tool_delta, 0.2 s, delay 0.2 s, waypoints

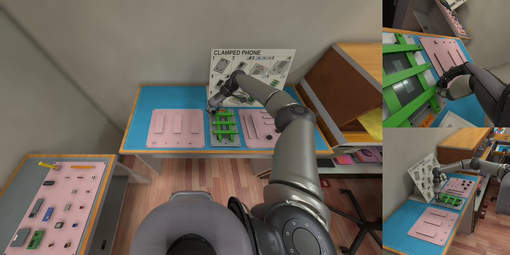R 120 545 424, 2 100 -3, -94 0 -33, 19, tips 13 23 105, 20 54 105, 5 55 104, -8 36 47. Base. Head 0 59. Camera 602, 0 86 51, 100 0 0

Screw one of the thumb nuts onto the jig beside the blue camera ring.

R500500500500500597485t502517495i498490497m500493498r500500500 B501499500 E497499
